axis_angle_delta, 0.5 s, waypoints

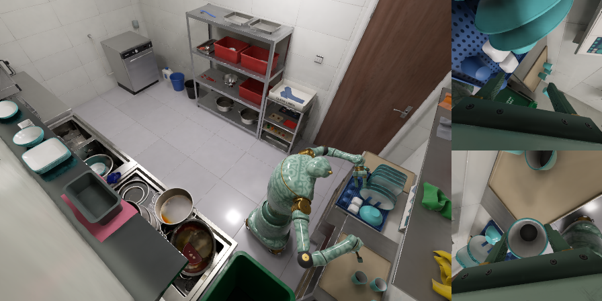R 464 -342 1012, 40 27 -88, -68 -55 -48, 70. L 564 195 976, 25 -80 -54, 21 -50 84, 88. Base. Camera -202 -1011 2499, -19 62 -76, 95 30 1

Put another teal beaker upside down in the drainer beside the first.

right position: 4.4 13.3 2.0; rotation: 0.87 -0.35 0.34 24.2; gripper: 6.0
left position: -3.5 -13.6 2.9; rotation: -0.96 0.27 0.11 32.3
